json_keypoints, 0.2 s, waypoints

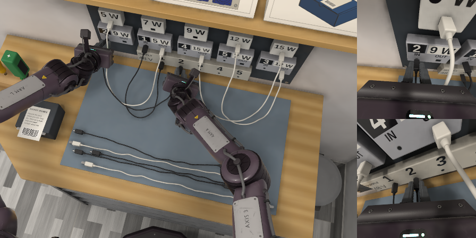R 736 47 93, 82 19 -54, 0 -94 -34, 13. L 736 302 184, 81 0 -58, 0 -100 0, 13. Base. Camera 149 -68 1202, 35 7 -93, 21 -98 0
{"right": {"points": [638.2, 24.2, 158.8, 736.2, 62.8, 99.0, 736.2, 32.0, 88.0]}, "left": {"points": [638.6, 302.0, 253.7, 736.0, 285.5, 183.6, 736.0, 318.3, 183.5]}, "base": [0.0, 0.0, 0.000]}

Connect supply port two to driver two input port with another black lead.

{"right": {"points": [650.1, 23.8, 159.0, 748.4, 56.6, 97.6, 748.4, 37.8, 90.8]}, "left": {"points": [650.6, 302.4, 254.5, 748.7, 292.5, 185.2, 748.6, 312.5, 185.1]}, "base": [-0.3, 0.0, 0.000]}
